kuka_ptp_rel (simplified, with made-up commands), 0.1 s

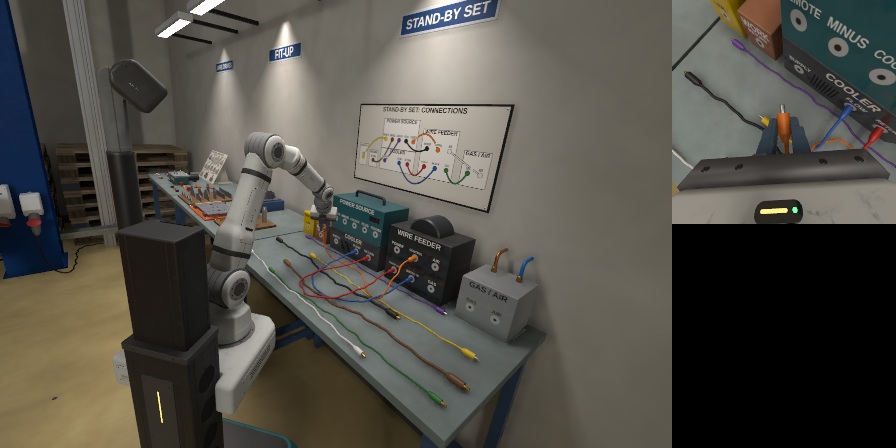R joints 17 19 104 21 31 -39, 643 -139 159, 48 4 -87, 10 -100 1, 18. Torso joints 439. Base. Camera -637 -457 616, 93 19 -31, 23 -97 7

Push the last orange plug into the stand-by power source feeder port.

PTP_REL {A1 1.15, A2 -0.94, A3 0.60, A4 -3.02, A5 -0.32, A6 5.19}
GRIP(0.0)
